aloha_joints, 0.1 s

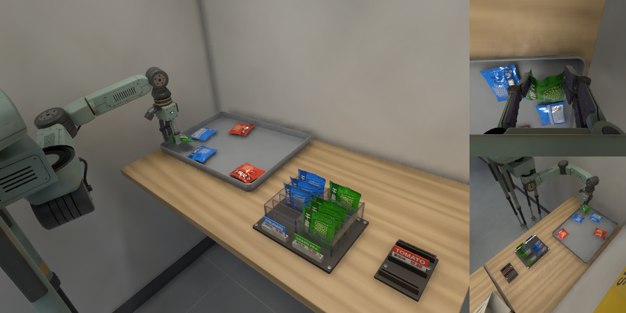R joints -77 97 81 93 83 98 164, 692 270 894, 0 0 -100, 1 100 0, 57. Torso joints 618. Base. Camera 156 -702 1438, 56 64 -53, 70 -71 -12
[-1.341, 1.688, 1.419, 1.615, 1.444, 1.714, 2.857, 0.47, 0.618, 0.000, 0.000, 0.000]

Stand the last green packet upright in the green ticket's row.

[-1.333, 1.709, 1.405, 1.653, 1.417, 1.720, 2.684, 0.47, 0.618, 0.000, 0.000, 0.000]
